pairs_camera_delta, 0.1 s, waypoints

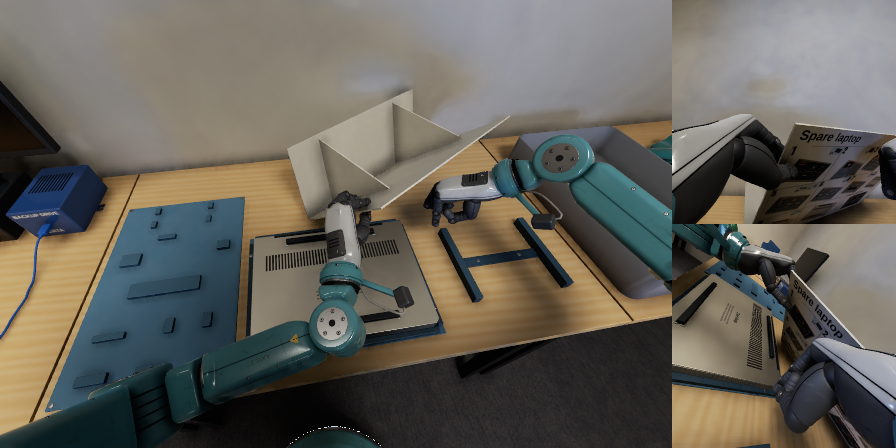R 208 -5 563, -13 59 80, -93 -36 11, 0, tips 21 44 80, 17 48 124, 6 44 75. L 51 -33 500, 43 -41 80, 46 87 20, 0, tips 15 -39 124, 22 -50 126, 4 -51 124. Base. Camera 529, 0 -63 -77

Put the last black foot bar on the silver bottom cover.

R: position x=-1 y=+1 z=-1 rotation rx=+0.0 ry=+0.3 rz=+0.7 thumb thumb_x=+0 thumb_y=+1 thumb_z=+1 index index_x=+0 index_y=+0 index_z=+0 middle middle_x=+0 middle_y=+0 middle_z=+0 | L: position x=-1 y=-1 z=-1 rotation rx=+0.5 ry=-0.3 rz=+0.1 thumb thumb_x=+3 thumb_y=-28 thumb_z=-13 index index_x=-4 index_y=+21 index_z=-10 middle middle_x=+1 middle_y=+6 middle_z=-4 | base forward=+0 left=+0 turn_left=+0.0
